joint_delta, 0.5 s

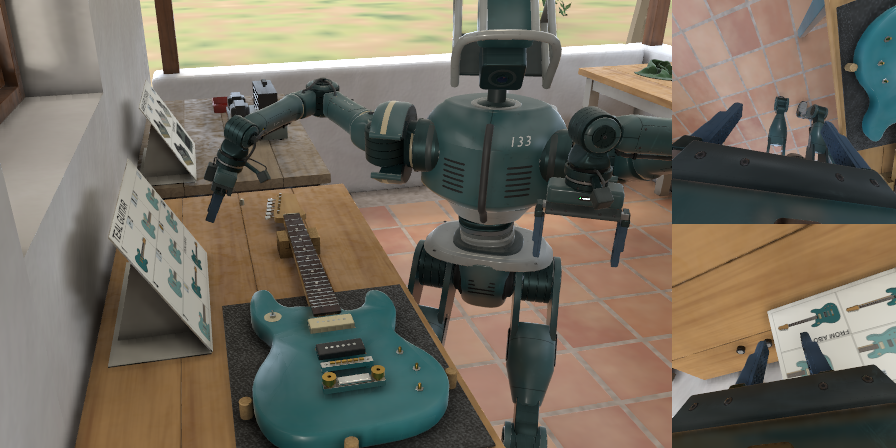R joints 82 138 -84 123 -103 72 55, 159 -620 127, 17 -36 -92, 91 41 1, 45. L joints 119 47 -95 114 -65 97 -112, 378 176 245, 0 0 -100, 0 -100 0, 110. Torso joints 344. Base. Camera 1404 114 745, -86 -29 -42, -32 95 -2

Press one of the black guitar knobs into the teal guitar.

R541533461284568395164500 L500499500499500501500500 B500500500
